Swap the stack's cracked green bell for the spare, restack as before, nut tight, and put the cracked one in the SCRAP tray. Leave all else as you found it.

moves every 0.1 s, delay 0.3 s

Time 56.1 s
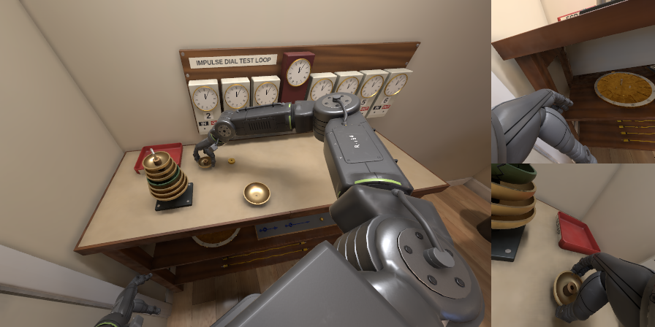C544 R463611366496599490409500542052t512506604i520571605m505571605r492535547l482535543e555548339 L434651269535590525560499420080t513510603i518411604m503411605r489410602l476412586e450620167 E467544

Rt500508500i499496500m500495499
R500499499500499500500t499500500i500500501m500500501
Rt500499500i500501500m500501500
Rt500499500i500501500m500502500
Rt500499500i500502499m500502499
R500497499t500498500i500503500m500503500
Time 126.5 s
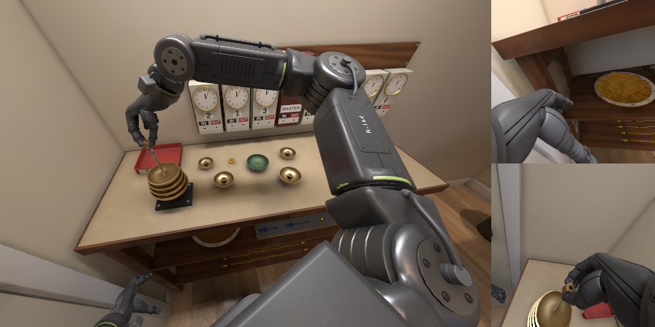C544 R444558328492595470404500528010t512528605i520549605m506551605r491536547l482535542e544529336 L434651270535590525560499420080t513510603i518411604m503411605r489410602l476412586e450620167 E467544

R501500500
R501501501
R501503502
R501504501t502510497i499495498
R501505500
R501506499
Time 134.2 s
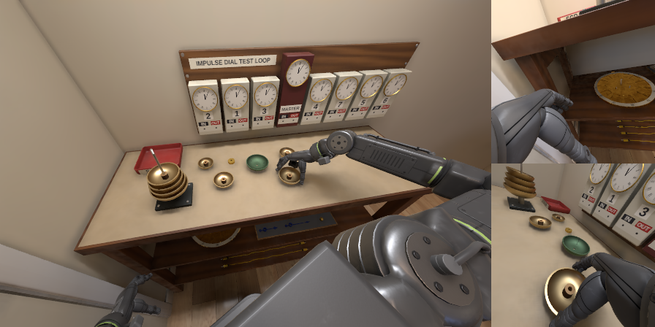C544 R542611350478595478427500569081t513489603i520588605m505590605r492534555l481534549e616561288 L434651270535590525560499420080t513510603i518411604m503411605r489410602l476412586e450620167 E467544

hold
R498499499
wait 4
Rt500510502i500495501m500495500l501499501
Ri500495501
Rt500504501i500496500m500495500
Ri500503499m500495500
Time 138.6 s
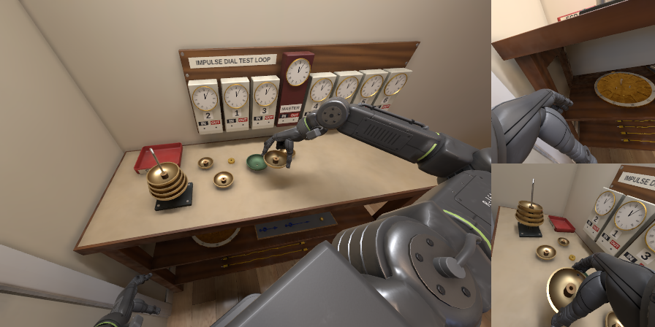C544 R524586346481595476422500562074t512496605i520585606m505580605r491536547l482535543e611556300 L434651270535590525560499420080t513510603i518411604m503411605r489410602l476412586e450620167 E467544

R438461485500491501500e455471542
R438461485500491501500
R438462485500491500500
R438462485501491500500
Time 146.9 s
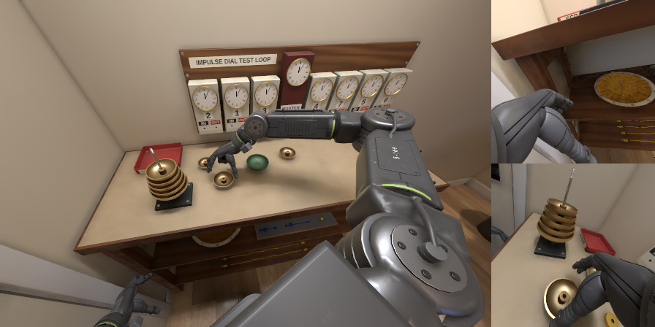C544 R483602344491595471404500528081t512490603i520589604m505589606r491534555l482533550e580553331 L434651270535590525560499420080t513510603i518411604m503411605r489410602l476412586e450620167 E467544

hold
hold
R499499498
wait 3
R499507499500499500500
R499515499
R499521499
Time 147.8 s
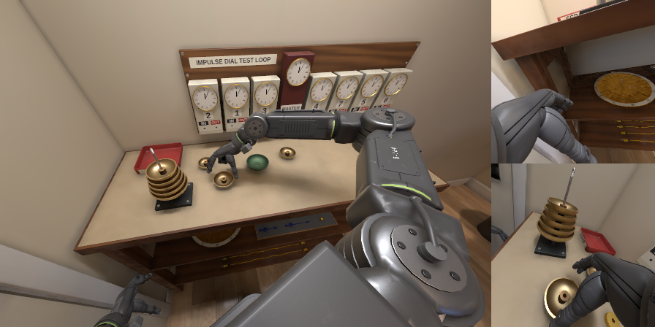C544 R483602344492595471404500528081t512490603i520589604m505589606r491534555l482533550e580553331 L434651270535590525560499420080t513510603i518411604m503411605r489410602l476412586e450620167 E467544

R499522499
R500516498
hold
hold
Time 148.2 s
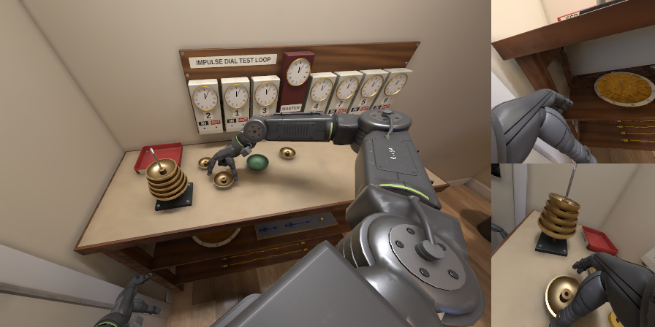C544 R483606344492595470404500527081t512490603i520589604m505589606r491534555l482533550e579554331 L434651270535590525560499420080t513510603i518411604m503411605r489410602l476412586e450620167 E467544

hold
R500500499
hold
Rt500502501i500498501m500498500
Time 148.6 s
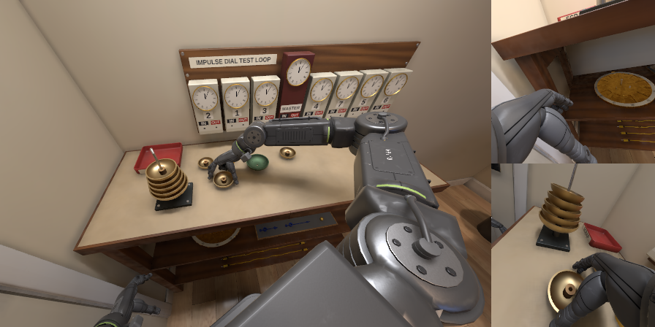C544 R483610344492595471404500527081t512490603i520589604m505589606r491534555l482533550e579555331 L434651270535590525560499420080t513510603i518411604m503411605r489410602l476412586e450620167 E467544

Rt500504501i500495501m500496500
Rt500505501
Rt500505501i500495500m500496500
Ri500495500m500496500
Rt500498500i500495500m500496500
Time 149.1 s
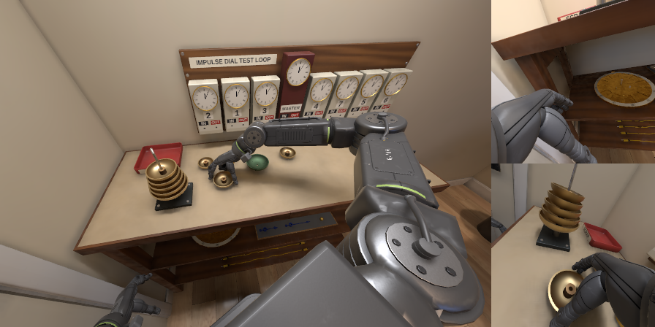C544 R483610344492595471404500527081t513492604i520585605m505586606r491534555l482533550e579555331 L434651270535590525560499420080t513510603i518411604m503411605r489410602l476412586e450620167 E467544

Ri500495500m500496500
Ri500501500m500496500
Ri500502500m500496500
Rm500496500
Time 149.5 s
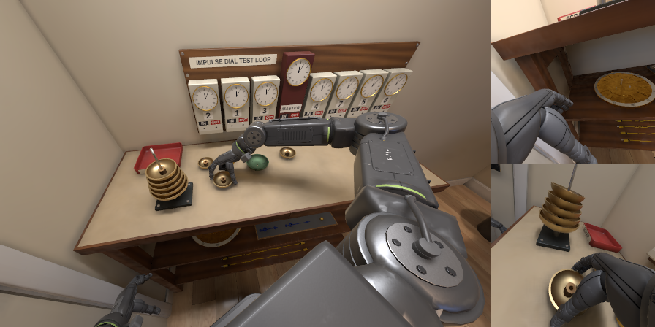C544 R482610344492595471404500527074t513494604i520580605m505582606r491534555l482533550e579555331 L434651270535590525560499420080t513510603i518411604m503411605r489410602l476412586e450620167 E467544

Rm500495500
Rm500495500
Rt500504501i500499500m500499499
Rt500511502i500495500m500498499r500500499l501500499
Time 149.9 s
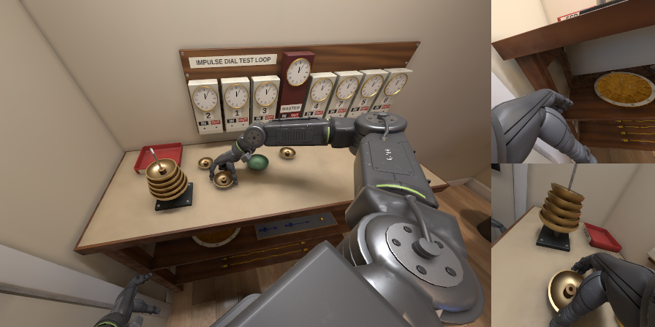C544 R482610344492595471404500527074t513492604i520581605m505577606r491534555l482533550e579555331 L434651270535590525560499420080t513510603i518411604m503411605r489410602l476412586e450620167 E467544

Rt500517503i500492501m500495499r500500497l501500498
Rt500517502i500492501m500492499
Rt500516501i500492500m500489499l501500498
Rt500515501i499492500m500488499r500500498l501500498
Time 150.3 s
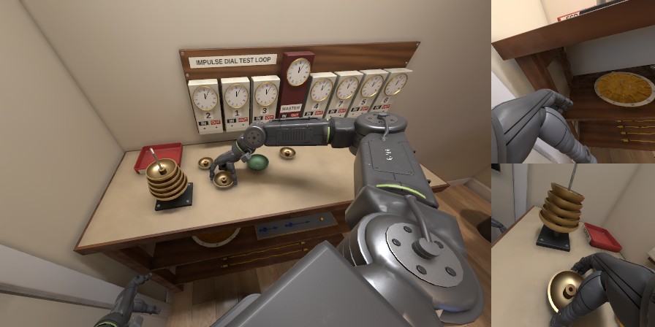C544 R483610344492595471404500527068t513496605i520578605m505576605r491534555l482533550e579555331 L434651270535590525560499420080t513510603i518411604m503411605r489410602l476412586e450620167 E467544

Rr500500498
Ri499494501r500500498l500500498
hold
Rm500490499r500500498l500500498
hold
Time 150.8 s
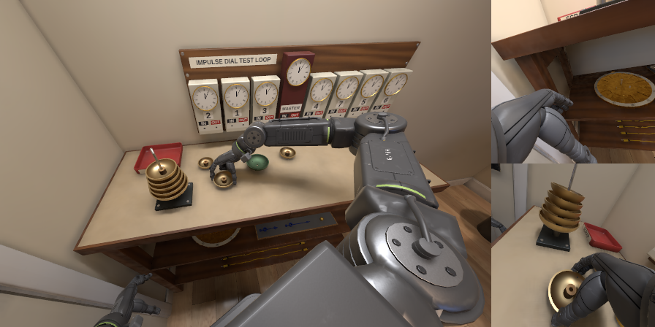C544 R482610344492595471404500527066t513497605i520576606m505574605r492534551l483533546e579555331 L434651270535590525560499420080t513510603i518411604m503411605r489410602l476412586e450620167 E467544

R500497499e501497500
R500487499r500501499l500501499e501493500
R499473499e502490499
R496455498e502485499
R492442496e498482501
R485433493r500501499l500501499e490477504
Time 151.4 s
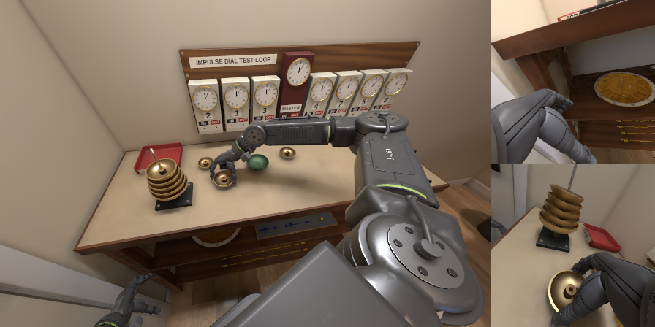C544 R483609344492595470404500527066t513497605i520576606m505575605r492534549l482534544e579555331 L434651269535590525560499420080t513510603i518411604m503411605r489410602l476412586e450620167 E467544

R479430490
R475429488
R473429487
R472429487
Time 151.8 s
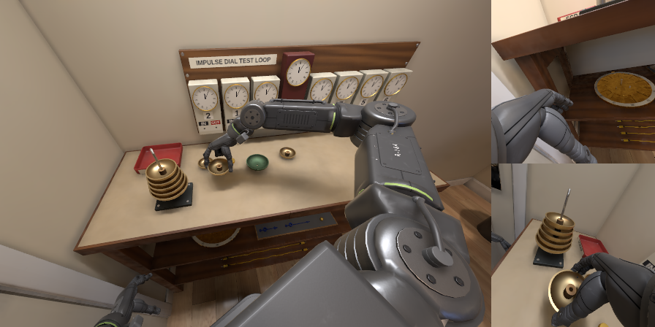C544 R479591343492595471404500527066t513497605i520576606m505575605r492535548l482535543e578550332 L434651269535590525560499420080t513510603i518411604m503411605r489410602l476412586e450620167 E467544

R471430486e469467505
R464437483
R457447480500500501500
R448464477
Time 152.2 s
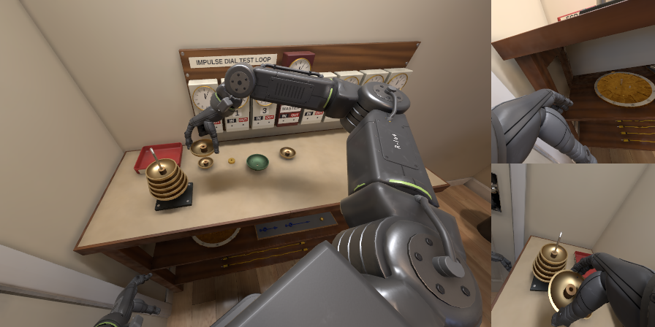C544 R471568340492595471404500527066t513497605i520576606m505575605r492535547l482535543e571541334 L434651270535590525560499420080t513510603i518411604m503411605r489410602l476412586e450620167 E467544

R444482475
R450501478e455489502
R461513482e466495501
R477514489
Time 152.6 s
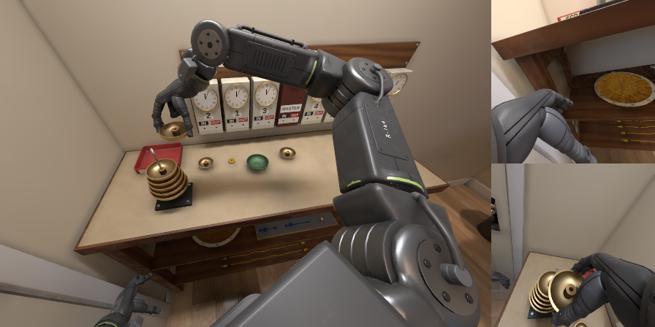C544 R457553334492595470404500527066t513497605i520576606m505575605r492535547l482535543e557531336 L434651270535590525560499420080t513510603i518411604m503411605r489410602l476412586e450620167 E467544

R489510494
hold
hold
hold
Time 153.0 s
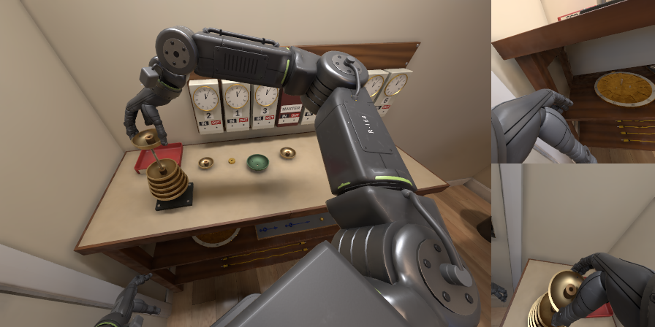C544 R445556329492595470404500527066t513497605i520576606m505575605r492535547l482535543e545529336 L434651269535590525560499420080t513510603i518411604m503411605r489410602l476412586e450620167 E467544

hold
hold
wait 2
R502499499
hold
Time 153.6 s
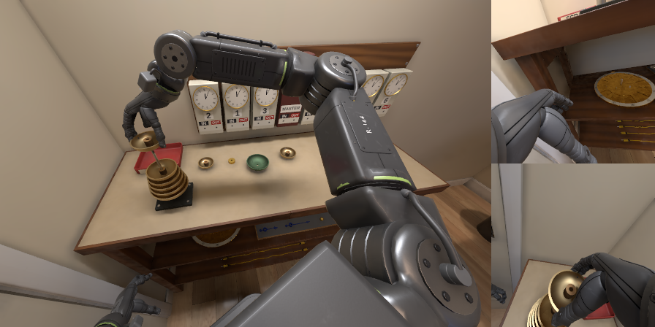C544 R444557328491595471404500527066t513497605i520576606m505575605r492535547l482535543e545529336 L434651269535590525560499420080t513510603i518411604m503411605r489410602l476412586e450620167 E467544

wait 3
R500500499
R499502498
R498504498
R499506498
R500506499
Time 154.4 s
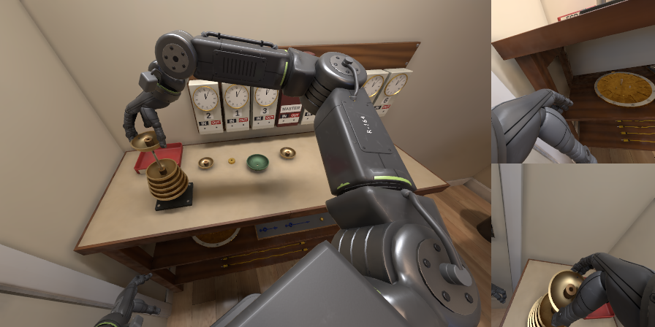C544 R445557328491595471404500527066t513497605i520576606m505575605r492535547l482535543e545529336 L434651269535590525560499420080t513510603i518411604m503411605r489410602l476412586e450620167 E467544

R500506499
R501505499
hold
hold
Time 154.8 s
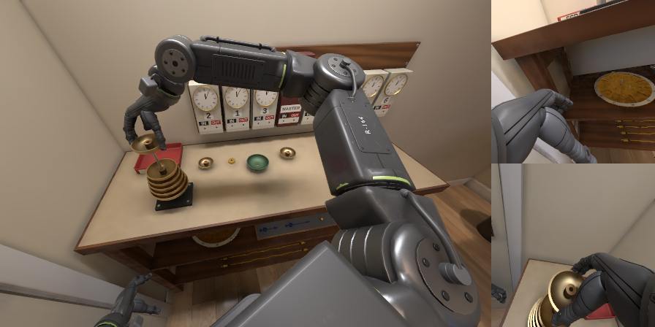C544 R444559328491595470404500527066t513497605i520576606m505575605r492535547l482535543e544530336 L434651269535590525560499420080t513510603i518411604m503411605r489410602l476412586e450620167 E467544

hold
hold
R500511499
R500523499t500514501m501490499r500501499
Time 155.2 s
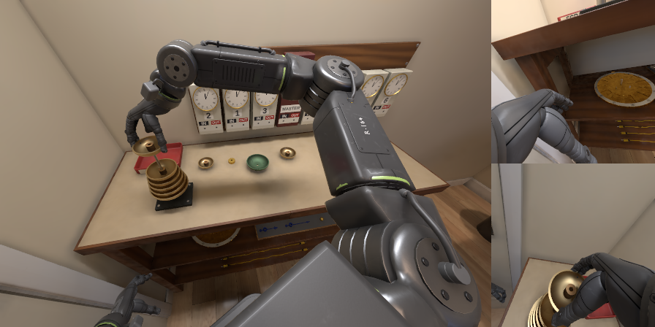C544 R444560328491595471404500527066t513497605i520576606m505575605r492535547l482535543e545531337 L434651269535590525560499420080t513510603i518411604m503411605r489410602l476412586e450620167 E467544

R501534499
R501538500
R501534499e501512503
R501527499
R501517499
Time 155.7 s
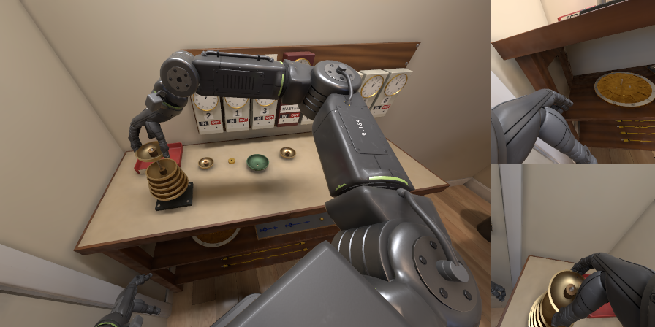C544 R444566328491595471404500527066t512497605i520576606m505575605r492536547l482535543e545533337 L434651269535590525560499420080t513510603i518411604m503411605r489410602l476412586e450620167 E467544

hold
hold
hold
hold
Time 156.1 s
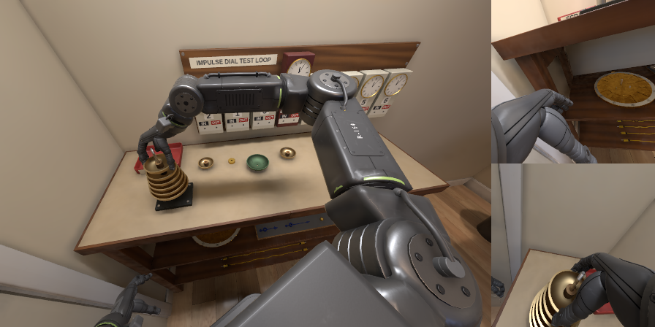C544 R444576328491595470404500527066t512497605i520576606m505575605r492536547l482535543e545537338 L434651269535590525560499420080t513510603i518411604m503411605r489410602l476412586e450620167 E467544

R501499499500499500500t500510502i499495500m500493500
Rt500503501i500498500m500497500
Rt500499500i500501500m500501500
Ri500501500m500501500
Rt500499500i500502500m500502500
